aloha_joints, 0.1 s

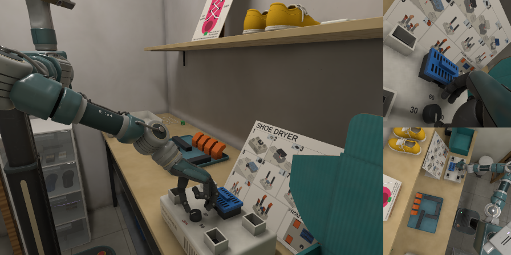R joints 73 107 -104 108 39 -34 48, 353 -577 116, -5 -24 -97, 95 -31 3, 38, tips 15 20 124, 24 73 126, 6 73 125, -10 40 66, -22 39 60. Torso joints 750. Base. Camera 93 -1032 497, 45 84 -30, 88 -48 -1
[1.275, 1.867, -1.813, 1.890, 0.683, -0.596, 0.842, 0.39, 0.015, 0.020, 0.124, 0.024, 0.073, 0.126, 0.006, 0.073, 0.125, -0.010, 0.040, 0.066, -0.022, 0.039, 0.060, 0.750, 0.000, 0.000, 0.000]

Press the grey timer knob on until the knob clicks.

[1.286, 1.861, -1.814, 1.879, 0.702, -0.620, 0.898, 0.39, 0.015, 0.021, 0.124, 0.024, 0.073, 0.126, 0.006, 0.074, 0.125, -0.010, 0.040, 0.066, -0.021, 0.039, 0.060, 0.750, 0.000, 0.000, 0.000]
